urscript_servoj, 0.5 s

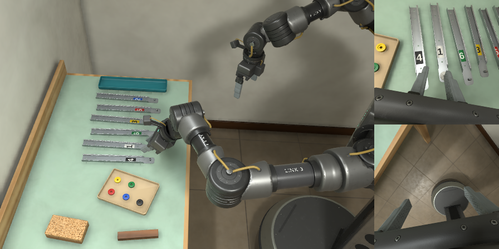R joints 130 -18 -128 74 -48 50 -172, 522 81 173, 0 0 -100, 0 -100 0, 110. L joints 87 51 -85 87 -67 -30 -45, 684 437 52, 57 17 -80, 28 -96 0, 33. Torso joints 629. Camera 159 1002 1050, 36 -55 -75, -80 -59 5
servoj([2.2737, -0.3211, -2.2256, 1.2853, -0.8435, 0.8714, -3.0002]) # right
rq_move(0) # right
servoj([1.5120, 0.8878, -1.4812, 1.5123, -1.1723, -0.5240, -0.7880]) # left
rq_move(178) # left
set_torso([0.629])

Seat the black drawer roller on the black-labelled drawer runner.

servoj([1.5275, 1.0965, -1.4563, 1.5673, -1.2834, -0.4670, -0.7131]) # left
